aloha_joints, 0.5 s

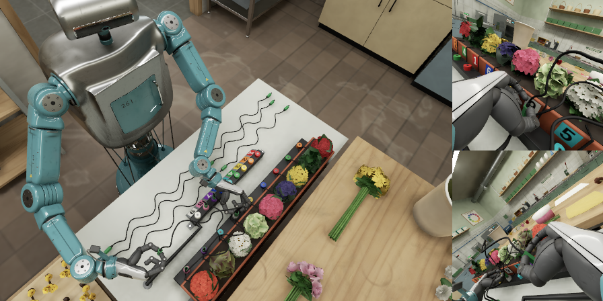R joints 35 43 -17 67 128 -52 1, 588 -295 1027, 8 99 -12, 100 -8 0, 2, tips 18 34 106, 18 57 108, 7 45 63. L joints 60 0 -78 61 -14 -65 158, 668 -25 927, 71 -49 -50, -57 -82 0, 9, tips 17 -30 106, 18 -64 108, 6 -43 74. Torso joints 337. Base. Camera 808 -325 1945, -30 40 -87, 74 67 5
[1.052, 0.003, -1.357, 1.067, -0.243, -1.136, 2.759, 0.09, 0.017, -0.030, 0.106, 0.018, -0.064, 0.108, 0.006, -0.043, 0.074, 0.612, 0.753, -0.303, 1.163, 2.242, -0.913, 0.011, 0.02, 0.018, 0.034, 0.106, 0.018, 0.057, 0.108, 0.007, 0.045, 0.063, 0.337, 0.000, 0.000, 0.000]

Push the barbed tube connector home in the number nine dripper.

[1.051, 0.013, -1.357, 1.072, -0.250, -1.120, 2.765, 0.01, 0.017, -0.035, 0.106, 0.019, -0.059, 0.108, 0.006, -0.044, 0.074, 0.612, 0.753, -0.304, 1.163, 2.242, -0.912, 0.011, 0.00, 0.018, 0.049, 0.098, 0.022, 0.041, 0.097, 0.007, 0.044, 0.063, 0.337, 0.000, 0.000, 0.000]
